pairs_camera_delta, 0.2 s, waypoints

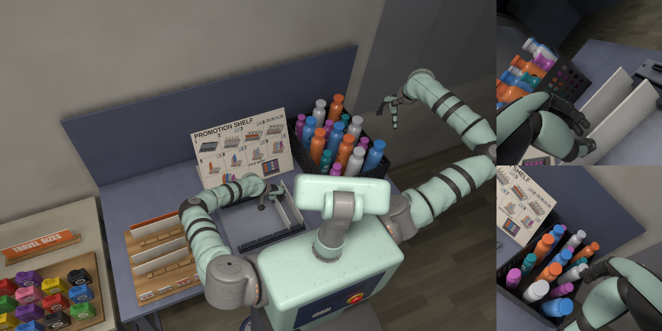R 485 -161 1278, 2 79 61, -28 -58 76, 81, tips 13 -10 103, 18 89 104, 3 90 105. L 116 141 1481, 5 56 83, -91 37 -19, 13, tips 13 -27 104, 20 -53 106, 5 -52 106. Base. Camera 1348, -1 -62 -79

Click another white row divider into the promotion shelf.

R: position x=+0 y=+0 z=+0 thumb thumb_x=+0 thumb_y=+0 thumb_z=+0 | L: position x=-40 y=+2 z=-9 rotation rx=-0.6 ry=-4.2 rz=-5.6 grip=+1 thumb thumb_x=+0 thumb_y=+1 thumb_z=+0 index index_x=+0 index_y=+0 index_z=+0 middle middle_x=+0 middle_y=+0 middle_z=+0 | base forward=+0 left=+0 turn_left=+0.0
